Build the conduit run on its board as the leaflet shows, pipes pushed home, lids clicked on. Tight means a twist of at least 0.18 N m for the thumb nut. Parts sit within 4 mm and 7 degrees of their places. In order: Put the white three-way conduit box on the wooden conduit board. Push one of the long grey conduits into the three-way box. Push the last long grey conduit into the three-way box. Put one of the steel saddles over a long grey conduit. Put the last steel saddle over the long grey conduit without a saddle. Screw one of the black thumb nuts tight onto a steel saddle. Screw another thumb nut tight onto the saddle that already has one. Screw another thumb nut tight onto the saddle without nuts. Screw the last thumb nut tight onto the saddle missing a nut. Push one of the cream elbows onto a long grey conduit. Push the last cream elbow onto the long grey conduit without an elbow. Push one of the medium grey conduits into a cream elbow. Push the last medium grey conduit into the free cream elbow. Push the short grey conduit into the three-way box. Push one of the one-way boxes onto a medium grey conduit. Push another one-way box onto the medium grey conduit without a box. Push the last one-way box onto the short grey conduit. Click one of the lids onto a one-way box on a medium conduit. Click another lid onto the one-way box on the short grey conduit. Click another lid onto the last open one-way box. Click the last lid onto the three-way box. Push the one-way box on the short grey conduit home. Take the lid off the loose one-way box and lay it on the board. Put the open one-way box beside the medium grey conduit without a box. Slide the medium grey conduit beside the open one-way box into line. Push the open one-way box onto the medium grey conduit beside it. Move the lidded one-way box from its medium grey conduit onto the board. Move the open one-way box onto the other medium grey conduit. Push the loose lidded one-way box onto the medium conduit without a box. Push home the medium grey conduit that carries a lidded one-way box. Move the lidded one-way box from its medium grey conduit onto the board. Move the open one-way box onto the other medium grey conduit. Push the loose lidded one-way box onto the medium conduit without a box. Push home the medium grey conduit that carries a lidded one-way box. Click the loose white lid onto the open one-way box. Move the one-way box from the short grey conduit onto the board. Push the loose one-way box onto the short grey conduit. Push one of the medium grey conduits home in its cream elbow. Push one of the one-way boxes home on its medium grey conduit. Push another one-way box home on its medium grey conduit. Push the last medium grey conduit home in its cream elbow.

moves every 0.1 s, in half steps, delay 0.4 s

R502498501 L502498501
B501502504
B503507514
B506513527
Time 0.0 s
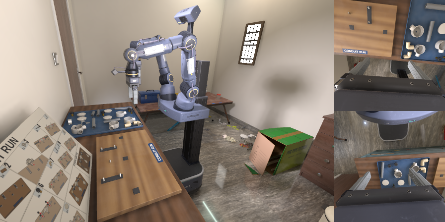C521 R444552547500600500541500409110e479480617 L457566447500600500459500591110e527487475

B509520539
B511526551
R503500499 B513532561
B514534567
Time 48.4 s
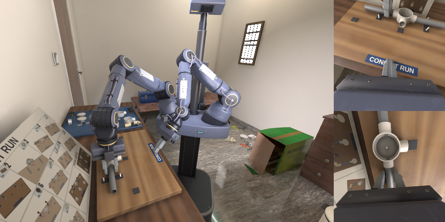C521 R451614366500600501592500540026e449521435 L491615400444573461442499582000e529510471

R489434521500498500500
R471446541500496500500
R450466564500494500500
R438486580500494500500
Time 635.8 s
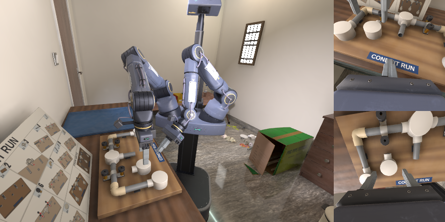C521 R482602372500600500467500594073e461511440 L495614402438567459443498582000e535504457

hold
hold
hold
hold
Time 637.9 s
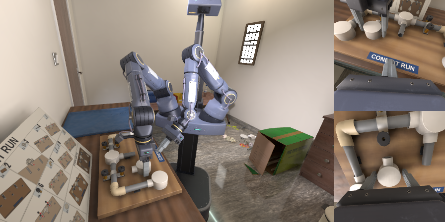C521 R482615372500600500466500594073e460517436 L495614402438567459443498582000e535504457

R502498501500500500460
R500498500500500500490
R500498500500500500490
R502500501500500500490
hold
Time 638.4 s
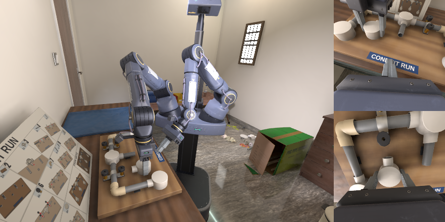C521 R482615372500600500466500594059e460517436 L495614402438567459443498582000e535504457

hold
R500498500
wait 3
R502478505
R502460513
R506466535
R509482559
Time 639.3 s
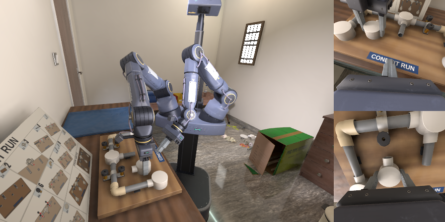C521 R482615372500600500466500594059e460517436 L495614402438567459443498582000e535504457

R507492579
R504496589500498500500
R496500579
R488502560500496500500
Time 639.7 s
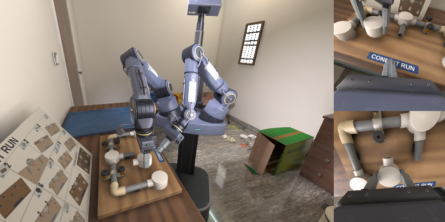C521 R483609379500600499466500594059e460510442 L495614402438567459443498582000e535504457

R489502537
R493500521
R496500512
R499500506502498501500
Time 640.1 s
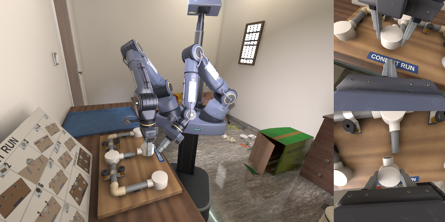C521 R482608396500600499464501593059e457502453 L495614402438567459443498582000e535504457

hold
R501500498500500500500
hold
hold
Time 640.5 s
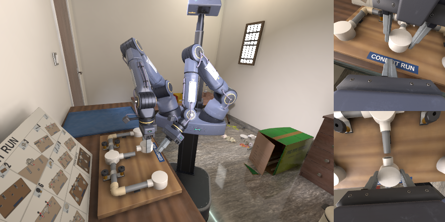C521 R481609399499600500463500593059e456501455 L495614402438567459443498582000e535504457

R503518499
R502534496
R494530494
R488516493
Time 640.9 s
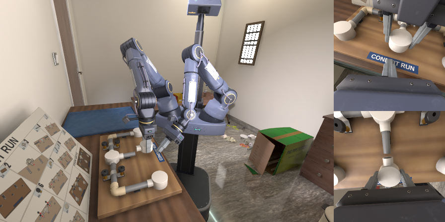C521 R481609399500600499463500593059e456501455 L495614402438567459443498582000e535504457

R483504493
R484500491
R486500492
R491500495
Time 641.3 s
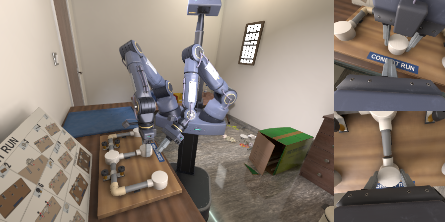C521 R479615398500600499463500593059e456504451 L495614402438567459443498582000e535504457

R495500497
R498498499
hold
hold
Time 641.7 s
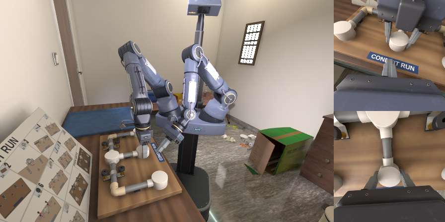C521 R477615397500600499463500593059e455505451 L495614402438567459443498582000e535504457

hold
R500500500
R498500499
hold
R498500499501500498500
R496500498
hold
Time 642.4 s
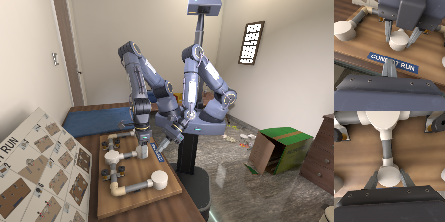C521 R476615397500600499463500593059e454505452 L495614402438567459443498582000e535504457

R496500498
hold
hold
hold
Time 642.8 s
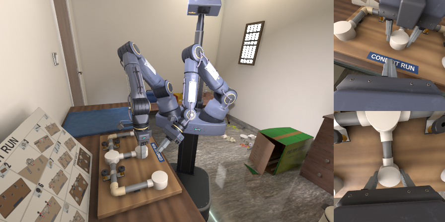C521 R476615396501600500463500593059e454505452 L495614402438567459443498582000e535504457

R498498499
R502500501500500500510
R502500501500500500508
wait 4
R500494500
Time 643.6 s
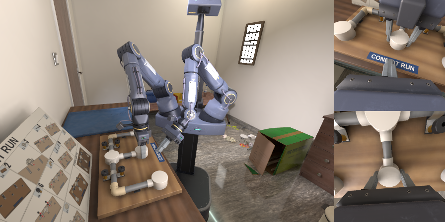C521 R476615396501600500463500593063e454505452 L495614402438567459443498582000e535504457

R500470500
R498444504
R488434518
R472436535
R454452555
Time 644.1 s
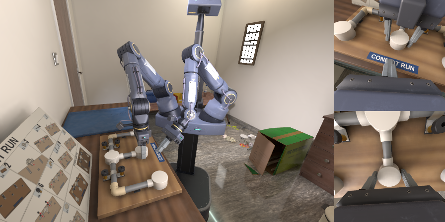C521 R476614396501600500463500593067e454504453 L495614402438567459443498582000e535504457

R440470572500500500466
R434480580
R434482580
R434482580
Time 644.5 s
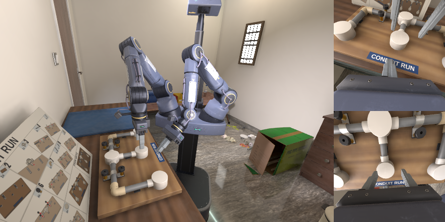C521 R471600402501600500463501593067e453496466 L495614402438567459443498582000e535504457

R435482578
R441490571
R453504557502502501500
R472530535
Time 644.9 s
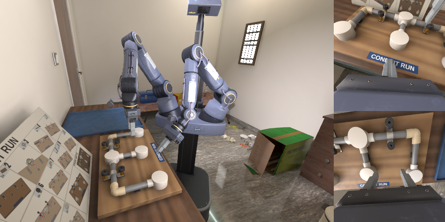C521 R457596419501600499463501593049e453489484 L495614402438567459443498582000e535504457

R488548514
R496544503
R500528500
R503516499
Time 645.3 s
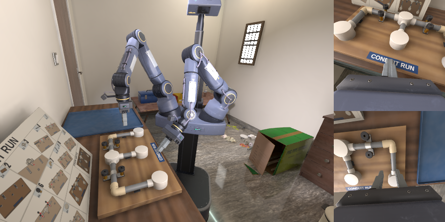C521 R446595434501600499464501593033e455487492 L495614402438567459443499582000e535504457

hold
R501502498
R501502498
hold
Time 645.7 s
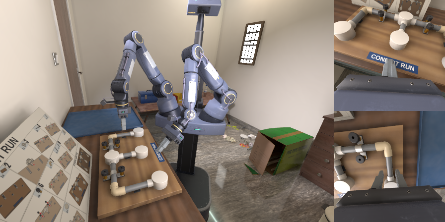C521 R445604435501600500464500593033e452489489 L495614402438567459443498582000e535504457

hold
hold
hold
hold
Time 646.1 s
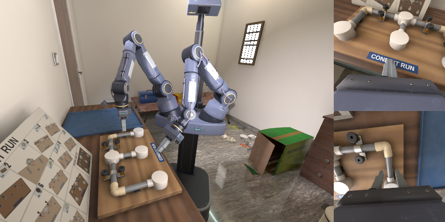C521 R445604435501600500464500593033e452489488 L495614402438567459443498582000e535504457

hold
R504500497
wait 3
R500518500
R502538501
R502544501
R501534498499500502500
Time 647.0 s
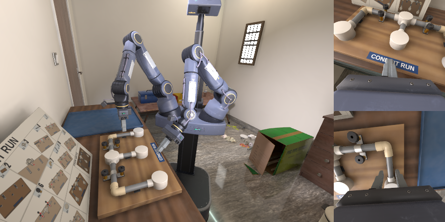C521 R445604434501600500464500593033e452489488 L495614402438567459443498582000e535504457

R501524498
R503514499
R502506501
R500502500
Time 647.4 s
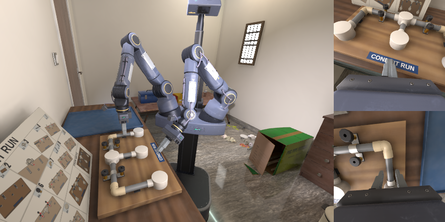C521 R445612435501600500464500593033e448493483 L495614402438567459443498582000e535504457

hold
R501500498500500500467
hold
hold
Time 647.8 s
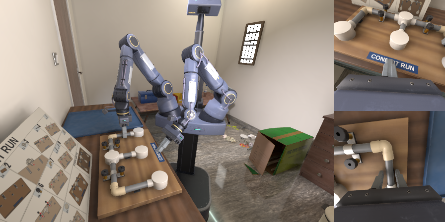C521 R445614435500600500464500593033e447494482 L495614402438567459443498582000e535504457

R502500501
hold
hold
hold
